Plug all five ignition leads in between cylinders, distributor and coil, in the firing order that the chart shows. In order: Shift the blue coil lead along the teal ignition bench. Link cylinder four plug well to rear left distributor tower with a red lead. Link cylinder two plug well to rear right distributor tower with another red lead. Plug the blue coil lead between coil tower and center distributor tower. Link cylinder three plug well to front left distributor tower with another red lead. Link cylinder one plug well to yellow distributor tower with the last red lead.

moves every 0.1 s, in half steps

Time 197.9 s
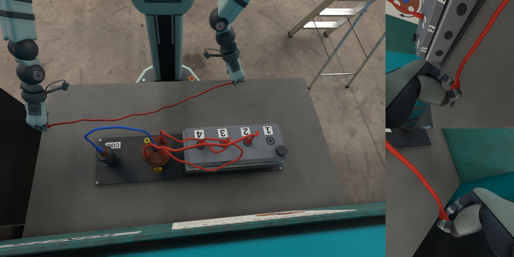C568 R380680321474596494515498401005t512527604i513549606m505538552r491536546e390582397 L555680378525596514466495594000t513469604i513450605m506463552r491464547e559572410

R534462499506512464500 L528464496492494537500
R544462497506512464500 L534466495494494536500
R548464496507514466500 L537466492493494534500
R548466496507514466500 L537468492493496534500
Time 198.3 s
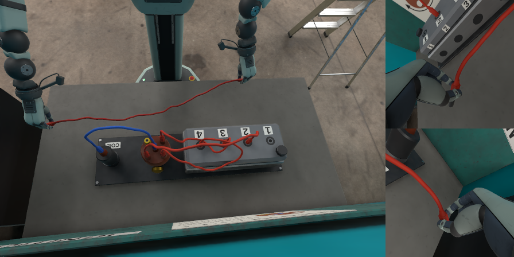C568 R389673321498600501506501400005t512527604i513549606m505538552r491536546e387580401 L560673376499600509463491593000t513469604i513450605m506463552r491464547e583574432

R550466495506514464500 L537468492491496535500
R553466497506512464500 L537470492493494534500
R553472497506510470500 L533474491494496530500e547558564
R549478498505510474500 L526480488495498524500e549584547
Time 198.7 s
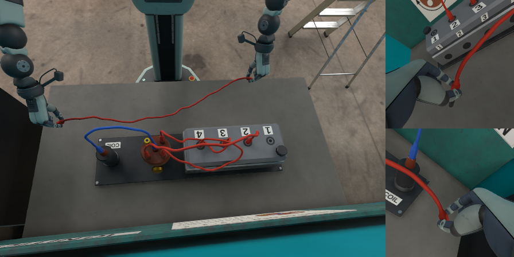C568 R401666320523597504497505400005t512527604i513549606m505538552r491536546e385580402 L567666373476597504463487592000t513469604i513450605m506463552r491464547e596585451

R549482498503508477500 L526482488495498524500e555630537
R563480497504510472500 L534480488494494528500e544638531
R575476498505512468500 L543478491495494532500e524612524
R582474499506512464500 L545476488493494534500
